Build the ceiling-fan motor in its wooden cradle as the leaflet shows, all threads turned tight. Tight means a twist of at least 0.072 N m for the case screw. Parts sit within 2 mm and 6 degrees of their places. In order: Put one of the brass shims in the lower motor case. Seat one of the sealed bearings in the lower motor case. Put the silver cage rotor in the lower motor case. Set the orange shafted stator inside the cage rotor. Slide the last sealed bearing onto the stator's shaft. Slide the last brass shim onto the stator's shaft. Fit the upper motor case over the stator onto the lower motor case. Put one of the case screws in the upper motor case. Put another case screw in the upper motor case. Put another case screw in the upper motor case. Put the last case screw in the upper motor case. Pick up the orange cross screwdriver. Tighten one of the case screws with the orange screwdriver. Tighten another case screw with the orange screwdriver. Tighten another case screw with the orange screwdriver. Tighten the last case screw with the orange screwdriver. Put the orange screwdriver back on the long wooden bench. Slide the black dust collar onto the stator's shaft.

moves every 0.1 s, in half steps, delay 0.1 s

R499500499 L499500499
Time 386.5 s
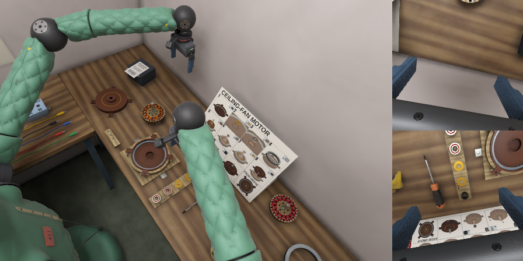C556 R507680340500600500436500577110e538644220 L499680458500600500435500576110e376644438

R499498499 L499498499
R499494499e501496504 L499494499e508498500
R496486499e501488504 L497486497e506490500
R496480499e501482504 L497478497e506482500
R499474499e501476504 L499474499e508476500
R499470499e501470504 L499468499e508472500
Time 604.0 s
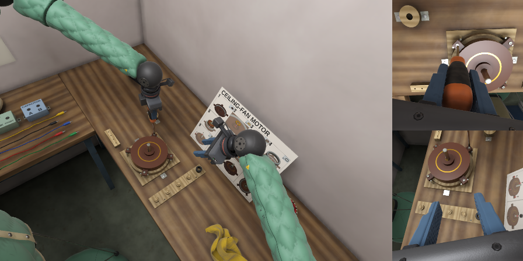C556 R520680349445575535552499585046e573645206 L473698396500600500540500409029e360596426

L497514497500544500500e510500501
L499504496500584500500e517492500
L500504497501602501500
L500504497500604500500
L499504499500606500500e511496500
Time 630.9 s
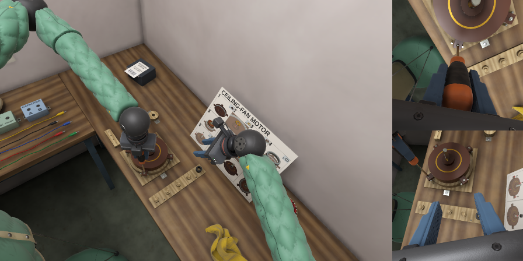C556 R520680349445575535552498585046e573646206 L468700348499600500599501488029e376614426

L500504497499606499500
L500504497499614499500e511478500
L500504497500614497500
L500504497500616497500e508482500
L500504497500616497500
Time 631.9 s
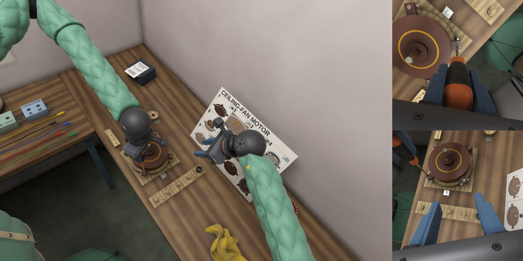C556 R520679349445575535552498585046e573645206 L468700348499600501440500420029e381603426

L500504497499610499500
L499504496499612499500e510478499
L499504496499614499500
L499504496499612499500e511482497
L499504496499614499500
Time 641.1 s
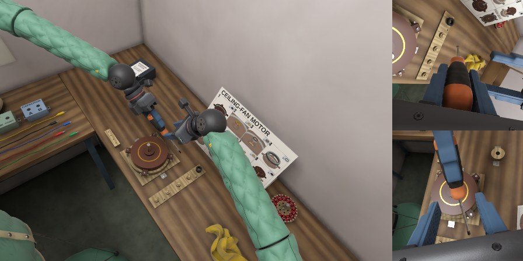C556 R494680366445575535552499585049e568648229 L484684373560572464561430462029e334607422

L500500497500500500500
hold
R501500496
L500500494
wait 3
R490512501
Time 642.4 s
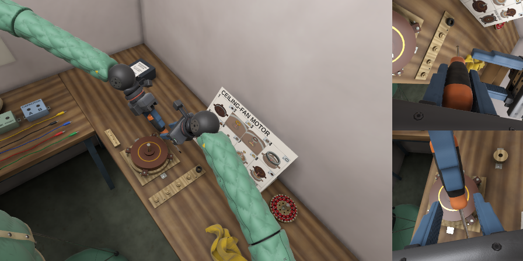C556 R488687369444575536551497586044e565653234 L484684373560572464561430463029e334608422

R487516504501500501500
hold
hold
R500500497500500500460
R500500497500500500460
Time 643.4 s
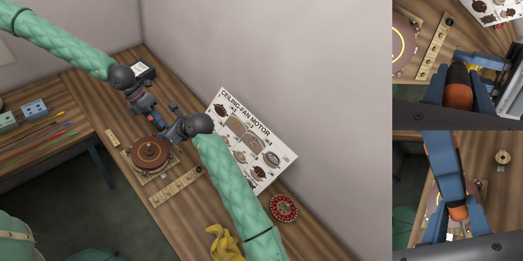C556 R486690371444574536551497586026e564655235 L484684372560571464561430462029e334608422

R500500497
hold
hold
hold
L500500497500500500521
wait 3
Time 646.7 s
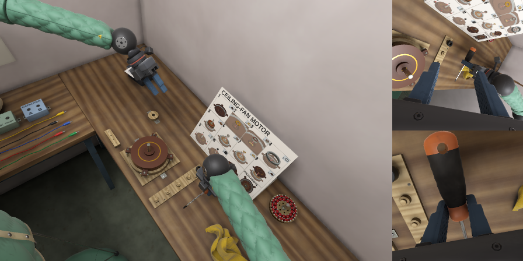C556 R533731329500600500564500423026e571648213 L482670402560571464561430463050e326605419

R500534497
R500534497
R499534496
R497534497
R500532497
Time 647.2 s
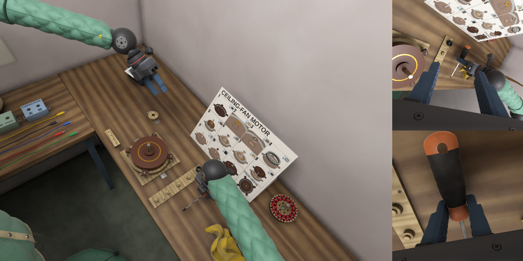C556 R533741329500600500565500424026e570652214 L482670402560572464561430463050e326605419

R500532497
R500532497
R500524497
R500512497
hold
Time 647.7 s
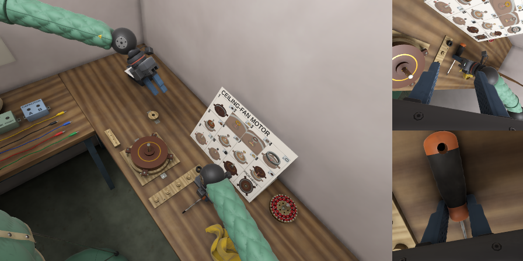C556 R533747329500600500565500424026e568656214 L482670402560571464561430463050e326605419

hold
R499500499500500500520
hold
hold
R500500497
R500488497
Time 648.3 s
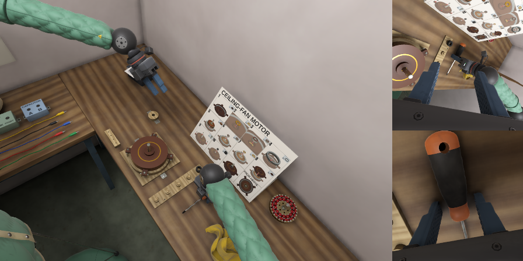C556 R533747329500600500565500424046e568656214 L482670402560572464561430463050e326605419

R500468497
R500442497
R500416497e517456497
R500408500500498500500
R500414500500494500500
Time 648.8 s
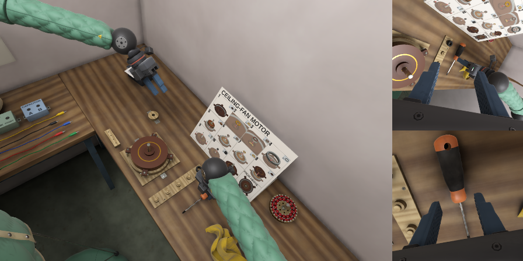C556 R533728329501600500565500424046e572647213 L482670402560571464561430463050e326605419

R497440503500478500500
R496472513500452500500
R494498523499428501500
R493508527499410501500e499480541
R493512530500398500500e497478545
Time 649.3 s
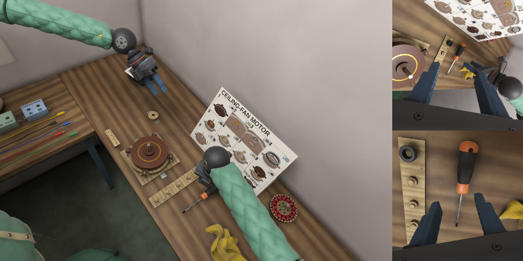C556 R532723334500600500594500466046e573640219 L482670403560572464561430463050e326605419

R493512530501396501500e496482544
R491514528501396501500e494486542
R493514530500394500500e493484547
R491512531500396500500
R491514531500392500500
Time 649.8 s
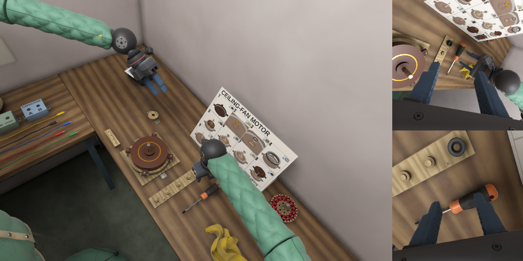C556 R530727343500600499581500559046e572635230 L482670402560572464561430463050e326605419

R494512531501394501500
R493514530501394501500
R491514528500396500500
R490512530501394499500
R491512531500396500497e487484544
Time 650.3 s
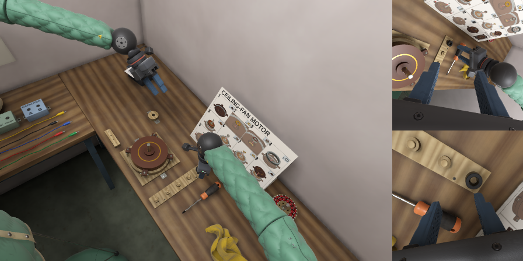C556 R528730352500600500493500600046e569632241 L482670402560572464561430463050e326605419

R494512528500402500500
R494520523500420500500
R496536513501450501500
R499546504501474501500
R499544499
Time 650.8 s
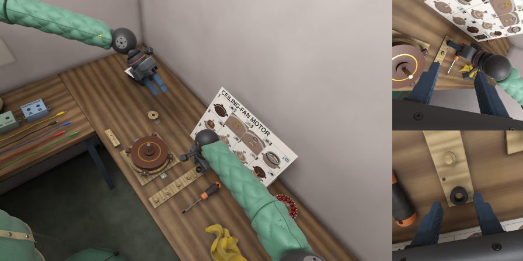C556 R527738357499600500437500578043e566634248 L482670402560572464561430463050e326605419

R499532499
hold
R500504497
hold
hold
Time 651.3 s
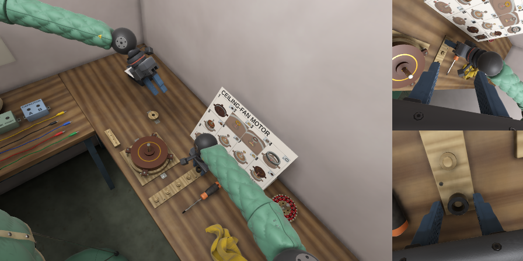C556 R527742358500600500437500578043e565636249 L482670402560571464561430463050e326605419

R500498497500500500460
R500498497500500500460
R500500497500500500460
R500500497500500500490
R499488499500500500490
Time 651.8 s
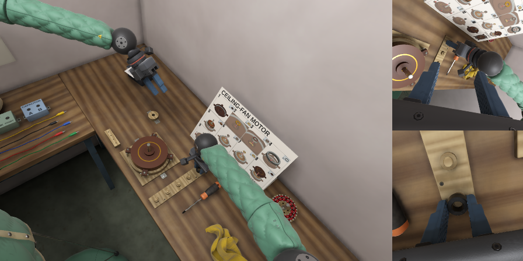C556 R527742358500600500437500578027e565636249 L482670402560571464561430463050e326605419

R499466499500500500490
R487442501
R466422506
R441424511
R419436518
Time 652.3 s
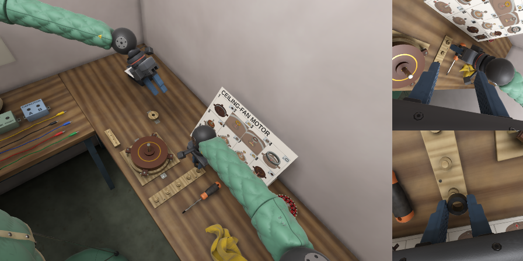C556 R518725360500600500437500578027e566628250 L482670402560571464561430463050e325605419

R408448521
R405452521
R405452521
R405452521e470478558
R402450521
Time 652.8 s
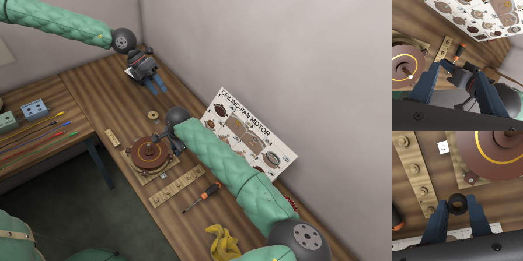C556 R494713366500600500437500578027e560623265 L482670402560572464561430463050e326605419

R408452521
R412460520500500500500
R417474518
R436500513
R465528504
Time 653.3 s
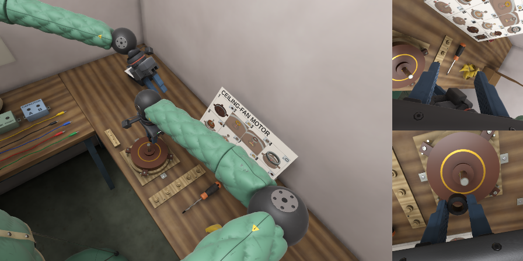C556 R472705372500600499437501578027e550620278 L482670402560571464561430463050e326605419

R490534499
R497520497
hold
hold
hold
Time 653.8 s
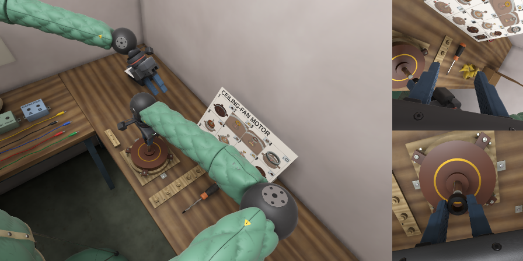C556 R470710372500600500437500578027e549623279 L482670402560572464561430463050e326605419

R501518499501500499500
R501534499
R500534497
R500528497
R500532497
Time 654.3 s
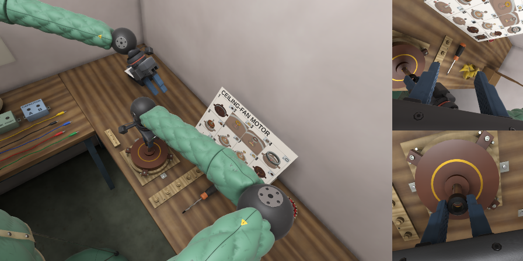C556 R471717372500600500437500578027e548627280 L482670403560572464561430463050e326605419

R500540497
R500548497
R500546497
R499536496
R499526496
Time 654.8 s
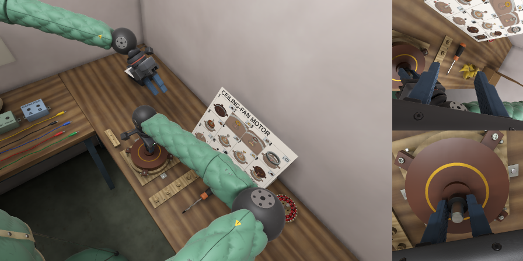C556 R471728372500600500437500578027e546633280 L482670402560572464561430463050e326605419

R499512499
hold
hold
R500500497
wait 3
R500500497500500500515
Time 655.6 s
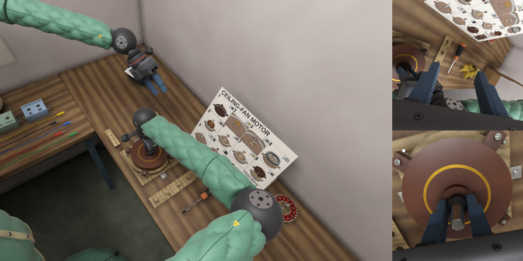C556 R471729372500600500437500578027e546634280 L482670402560571464561430463050e326605419

hold
hold
hold
R499498499
R499482499
R500462497
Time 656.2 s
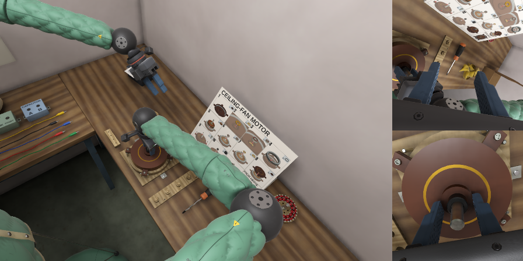C556 R471727372500600500437500578042e546633280 L482670402560571464561430463050e326605419

R500434497
R501410493500500500503
R511408472
R523426441500500500508
R534448418
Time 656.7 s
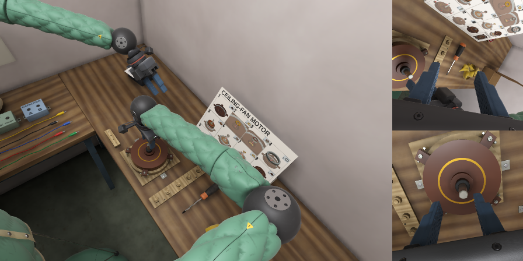C556 R473707366501600500437500578050e553621274 L482670402560571464561430463050e326605419

R541464405500500500504
R540476401
R540478401499500501504
R541478400
R541478403
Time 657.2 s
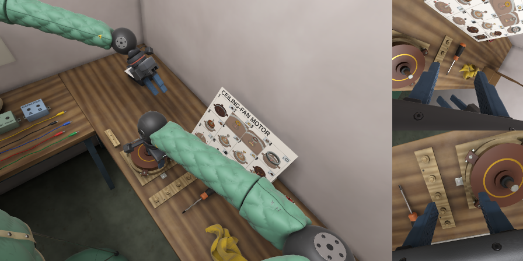C556 R484699340500600501437499577058e568614251 L482670402560571464561430463050e326605419

R534482418499500499500
R526488438e523484443
R514492463e513488467
R506498486500500500503e503492492
Re499498504
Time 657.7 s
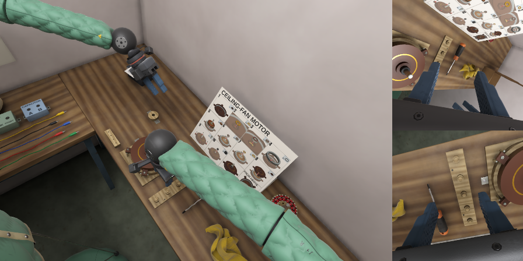C556 R490696327501600501437500577058e573610238 L482671402560572464561430463050e326605419

R499500499 Le506500503
hold
R500498497500500500500
hold
hold
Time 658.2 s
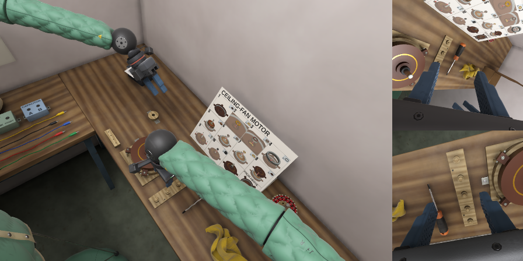C556 R490695327500600500437500578061e573609238 L482671402560572464561430463050e326605419

hold
hold
hold
hold
hold
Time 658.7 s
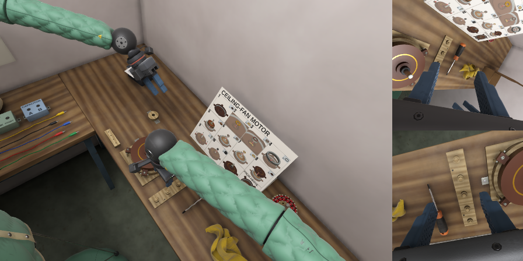C556 R490695327500600500437500578061e573609238 L482670402560572464561430463050e326605419

hold
hold
hold
hold
hold
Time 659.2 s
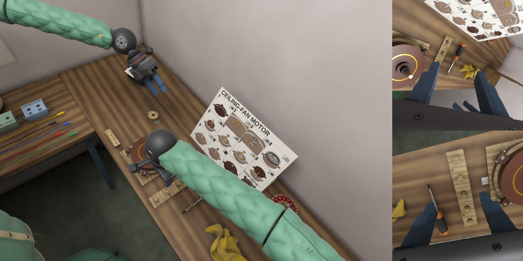C556 R490695327500600500437500578061e573609238 L482670402560572464561430463050e326605419

done
